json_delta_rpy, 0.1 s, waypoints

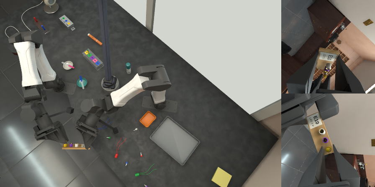R 365 -95 987, 70 55 -46, 45 15 88, 23. L 364 -6 938, 88 -36 -30, 42 34 84, 43. Camera 430 252 1896, -35 -6 -93, -18 98 0

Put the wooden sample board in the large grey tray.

{"right": {"position": {"x": 4.2, "y": -2.2, "z": 3.5}, "rotation": {"roll": -19.0, "pitch": -0.2, "yaw": 9.4}}, "left": {"position": {"x": 0.2, "y": 0.4, "z": 0.5}, "rotation": {"roll": 0.0, "pitch": 0.2, "yaw": -0.6}, "grip": 0.51}}
